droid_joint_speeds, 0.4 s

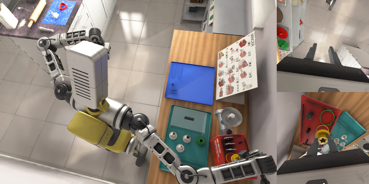R joints 79 117 -69 64 -82 101 -109, 119 -714 1118, 12 8 -99, -85 53 -6, 31. L joints 113 53 -98 114 -73 94 -103, 389 205 1125, 0 0 -100, -27 96 0, 40. Torso joints 481. Base. Camera -113 -379 2076, 34 25 -90, 43 -90 -9

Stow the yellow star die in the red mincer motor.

[0.08, -0.17, -0.36, -0.34, 0.25, -0.03, -0.18, 0.81, 0.00, 0.00, 0.00, 0.00, 0.00, 0.00, 0.00, 0.63, 0.000, 0.000, 0.000, 0.000]
